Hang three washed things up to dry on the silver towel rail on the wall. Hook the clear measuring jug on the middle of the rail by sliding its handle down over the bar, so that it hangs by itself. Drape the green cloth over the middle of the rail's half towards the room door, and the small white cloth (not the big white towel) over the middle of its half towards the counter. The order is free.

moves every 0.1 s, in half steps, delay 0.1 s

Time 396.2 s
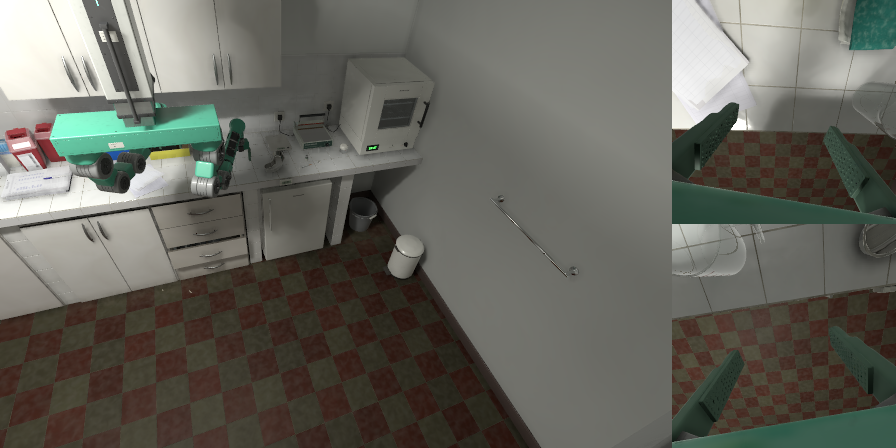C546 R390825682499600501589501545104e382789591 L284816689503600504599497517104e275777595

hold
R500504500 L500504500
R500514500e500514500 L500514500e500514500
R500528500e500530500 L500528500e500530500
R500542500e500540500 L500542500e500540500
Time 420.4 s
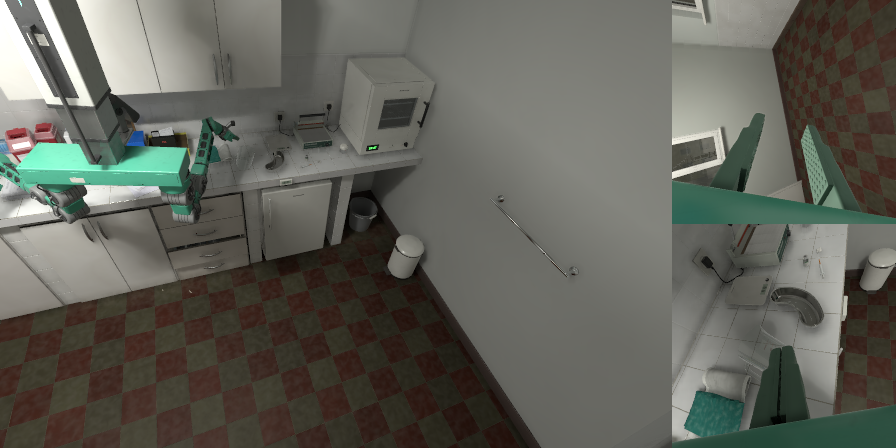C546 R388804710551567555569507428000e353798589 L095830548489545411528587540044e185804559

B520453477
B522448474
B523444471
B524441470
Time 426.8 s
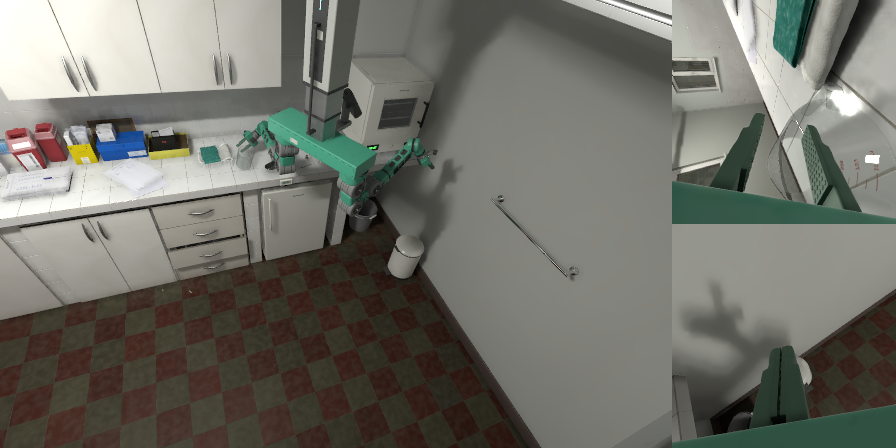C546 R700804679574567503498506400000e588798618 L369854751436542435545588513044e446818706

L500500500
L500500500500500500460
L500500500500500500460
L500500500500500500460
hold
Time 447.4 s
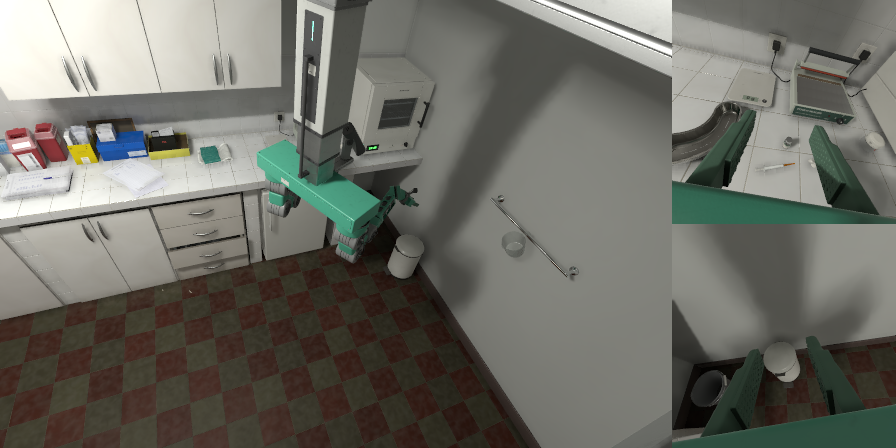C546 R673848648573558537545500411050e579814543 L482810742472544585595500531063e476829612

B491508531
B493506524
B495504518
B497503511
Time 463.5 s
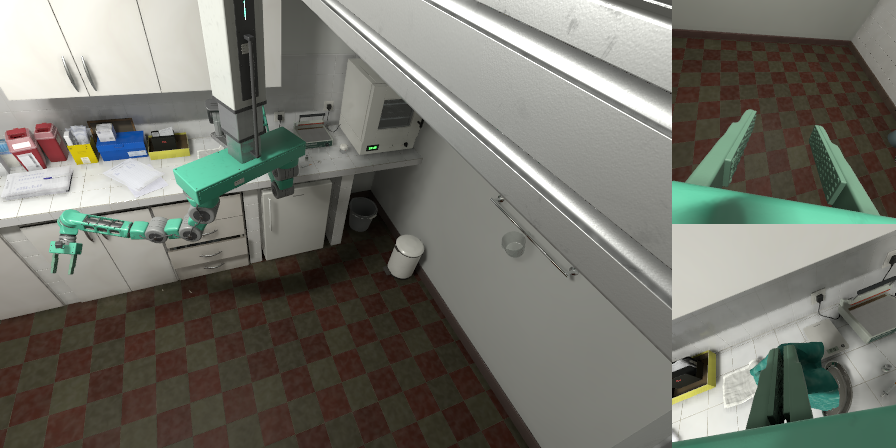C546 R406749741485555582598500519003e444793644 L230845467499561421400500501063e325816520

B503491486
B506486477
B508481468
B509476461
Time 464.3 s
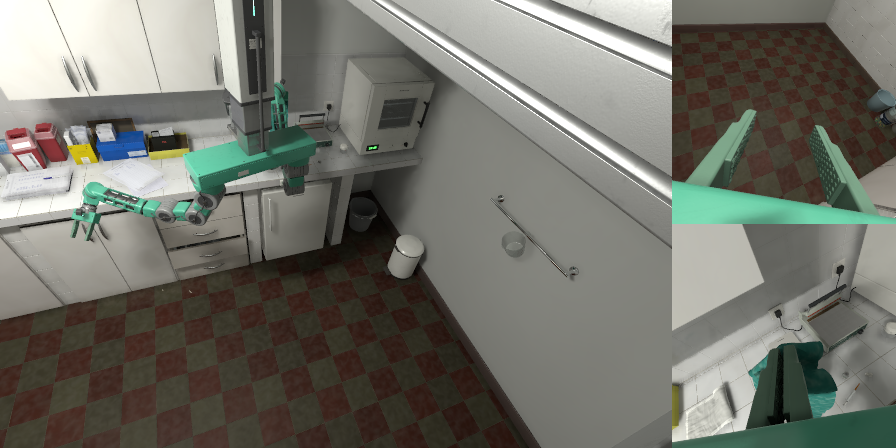C546 R450749758502555584600500498003e465793654 L223845525483561423402500521063e326816554

R502498501 B514457431
B515454426
B516453422
B516451420
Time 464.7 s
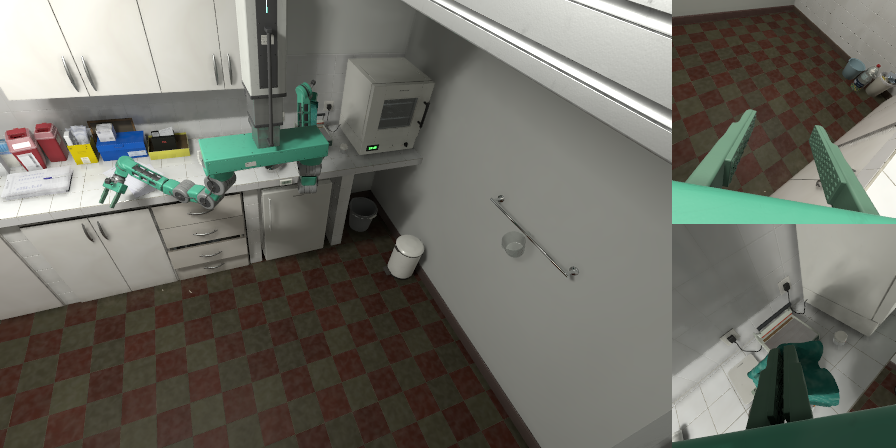C546 R501749766520555581597500476003e492793662 L228845588467561428409500542063e335816593

B516450419
B516451420
B515451420
B513451420
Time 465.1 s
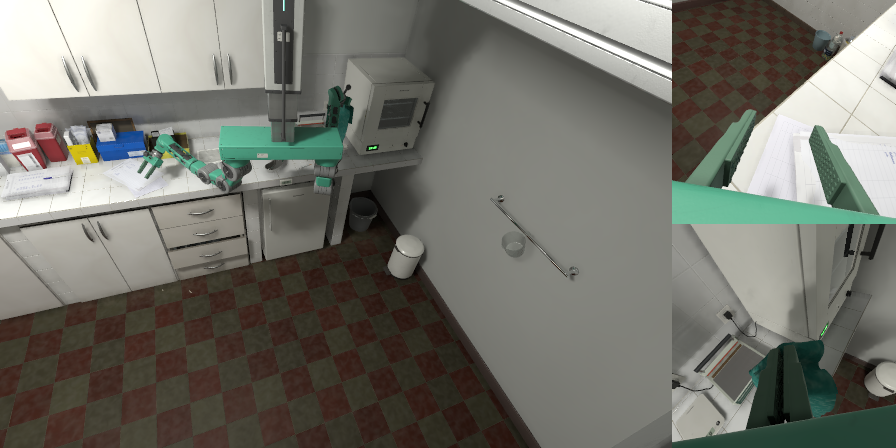C546 R559749761539555574588500453003e524793663 L251845656450561439422500563063e355816634

B513452422
B514454426
B515457430
B514460434
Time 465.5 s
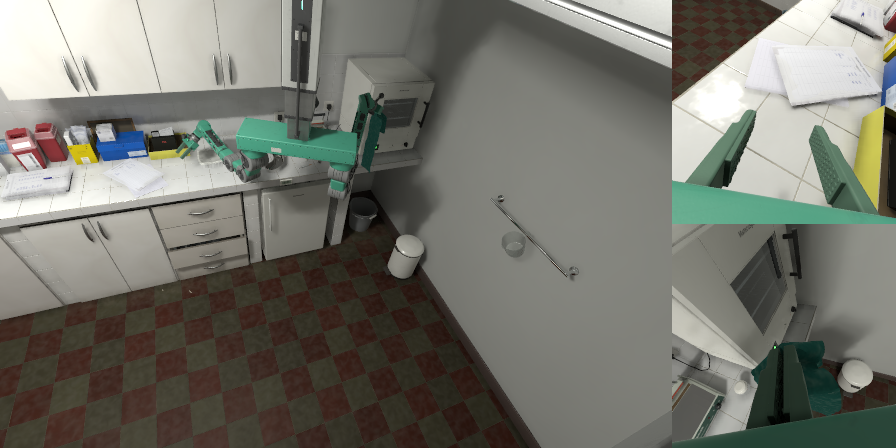C546 R612749743555555563575500434003e555793655 L288845713437561452439500579063e384816668

B513464441
B512467446
B510471452
B509475459
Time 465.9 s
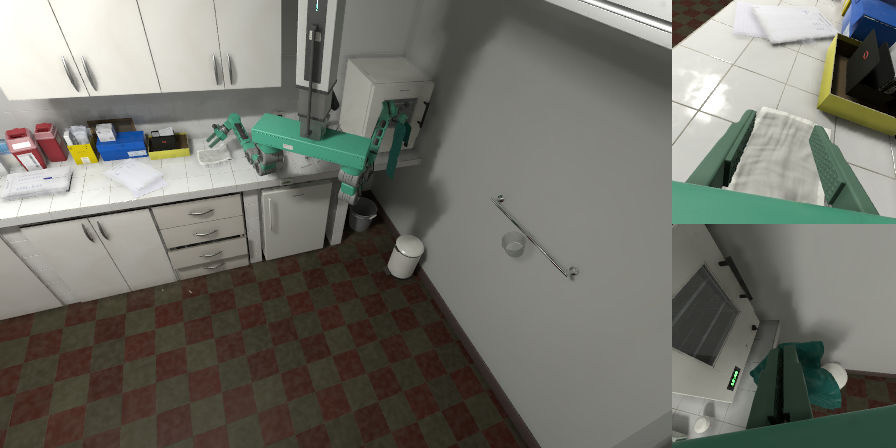C546 R648749722566555552562500421003e578793645 L324845750430561464454500589063e412816690

B507480468
B506485476
B504491484
B502496492
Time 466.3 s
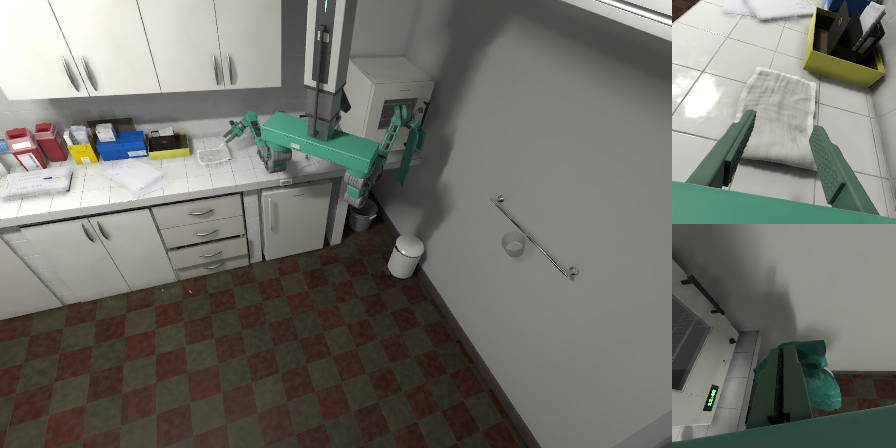C546 R665749708570555546554500416003e590793637 L345845766427561471463500593063e430816699

hold
hold
hold
hold
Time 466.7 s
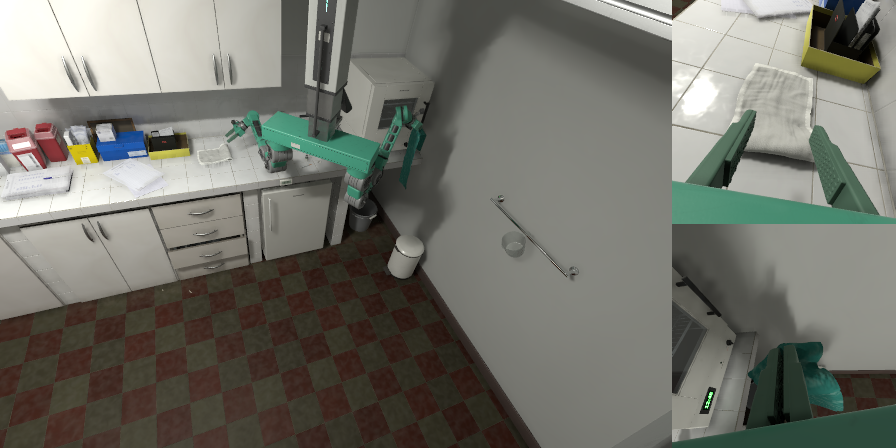C546 R666749707571555545554500416003e591793636 L346845768427561471464500593063e432816700

hold
L495520496
L490544493
L483566487
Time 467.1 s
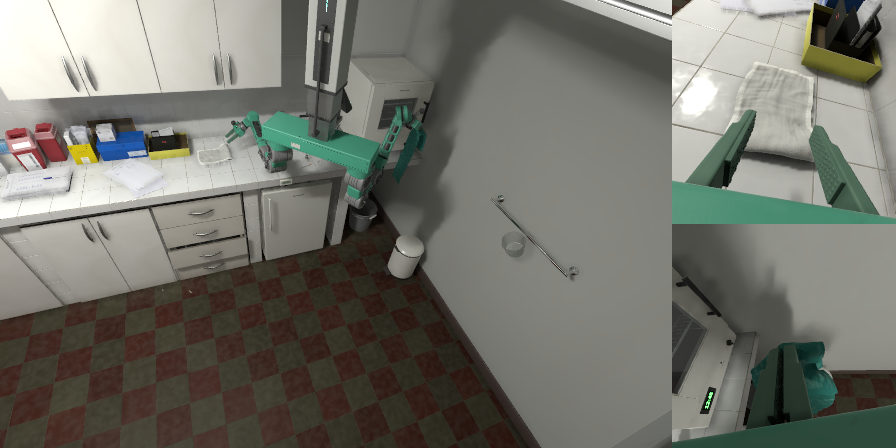C546 R666749707571555545554500416003e591793636 L346848767427562471464500593063e432817700

L479574485
L481574486
L484566489500502500500
L490552493
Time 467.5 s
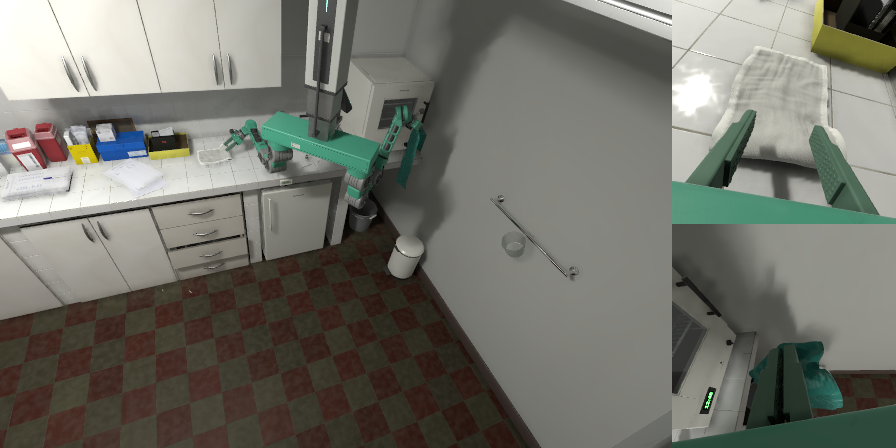C546 R666749707571555545554500416003e591793636 L342863764427561471464500593063e431821698

L493540496
L496530499
L500528500
L502528501
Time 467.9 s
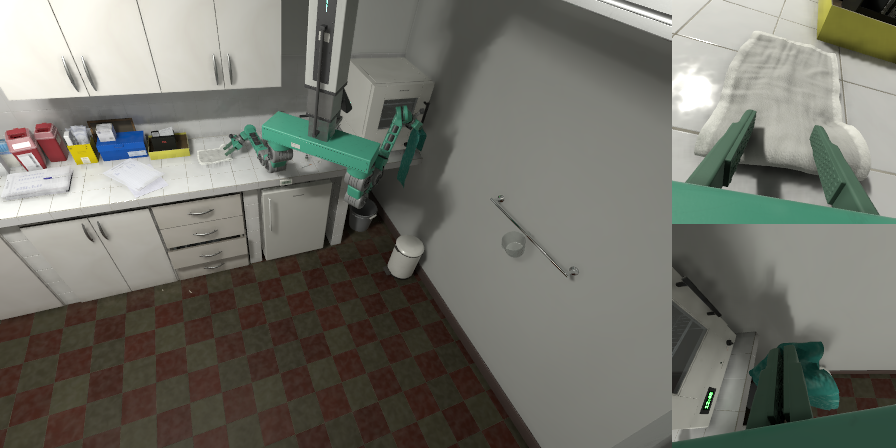C546 R666749707571555545554500416003e591793636 L341871763426561471464500593063e430823698

L500526500
L500516500
hold
hold
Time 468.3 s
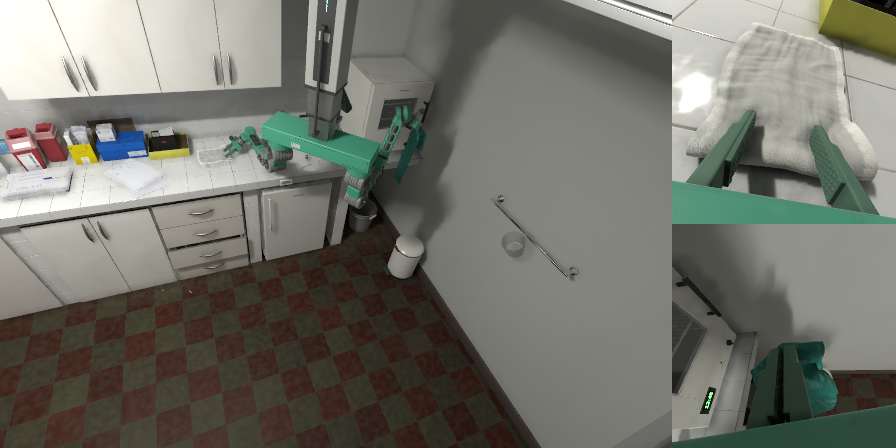C546 R666749707571555545554500416003e591793636 L340874764426561472464500593063e430823698

L501506496501500498460
L501502496501500498490
L499502496501500498490
L499502496501500498490
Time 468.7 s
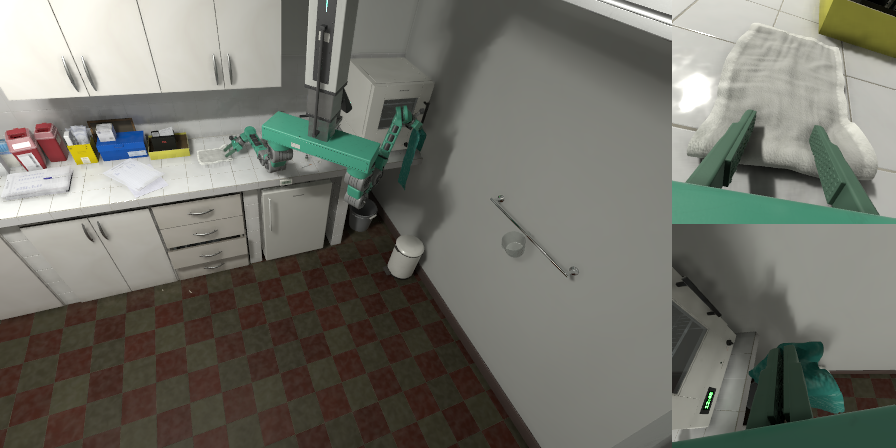C546 R666749707571555545554500416003e591793636 L340874764426561472464500593063e430823698

hold
L499504498500500500490
L498504499500500500490
L496502499500500500490
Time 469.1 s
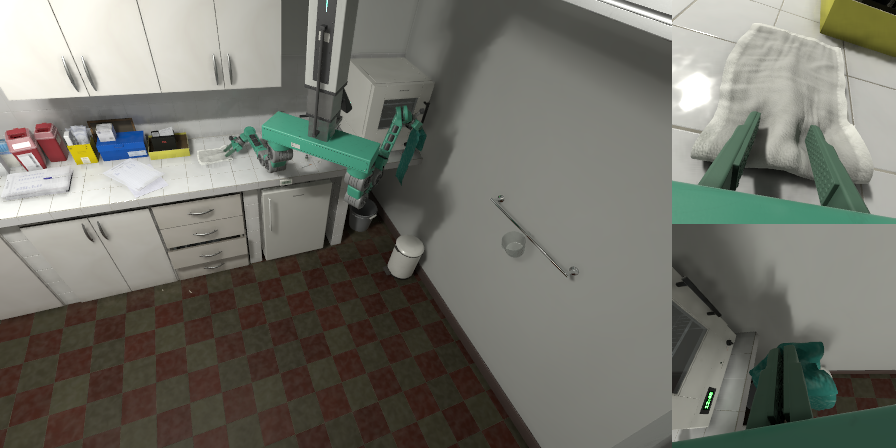C546 R666749707571555545554500416003e591793636 L340874763426562472464500593053e430824697

L497504497500500500490
L499504498500500500490
L498504499500500500490
L498504499500500500490
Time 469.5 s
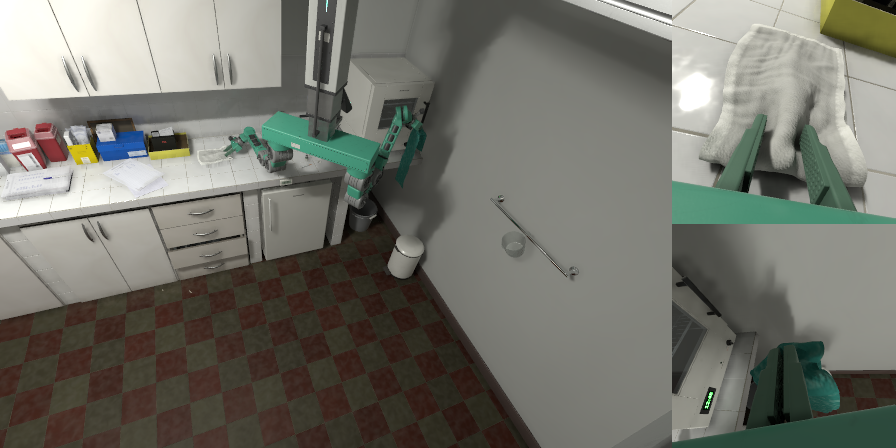C546 R666749707571555545554500416003e591793636 L339875763426562472464500593037e429824697

L499502498500500500490
L499502498500500500490
L500502500500500500490
L500500500500500500490
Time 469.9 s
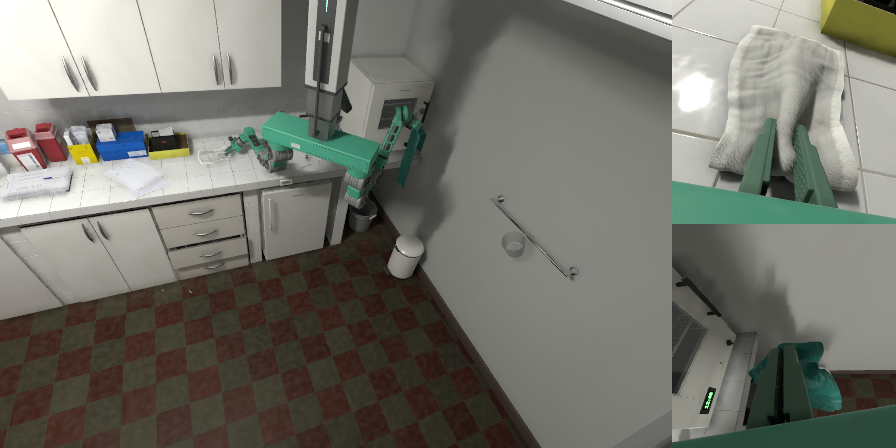C546 R666749707571555545554500416003e591793636 L339875763426561472464500593018e429824697

L500500500500500500492
L500500500500500500494
L500500500500500500495
L500490500499502498495
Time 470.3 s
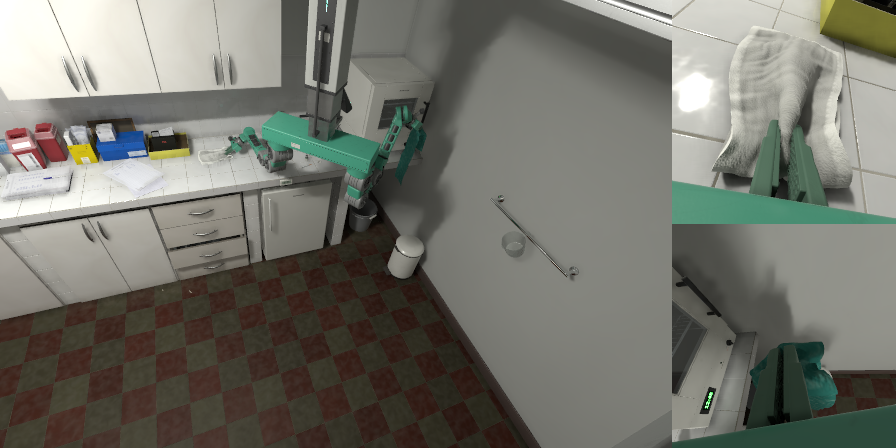C546 R666749707571555545554500416003e591793636 L339875763426561472464499593009e429824698

L500468500499506498495
L499442502500510500500
L499422504501512502500
L501410504499514502500
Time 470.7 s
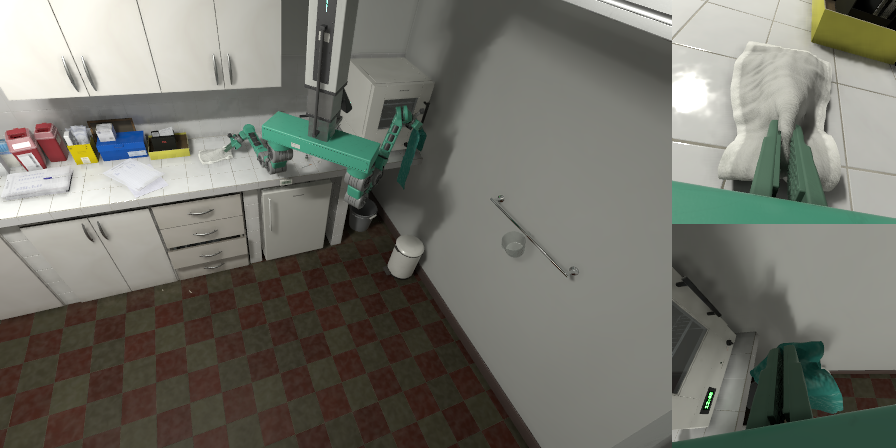C546 R666749707571555545554500416003e591793636 L339866763425562476469500595009e430825695

L503404503500516500500
L510400503500518500500
L520402502499520502500
L535408502499524502500
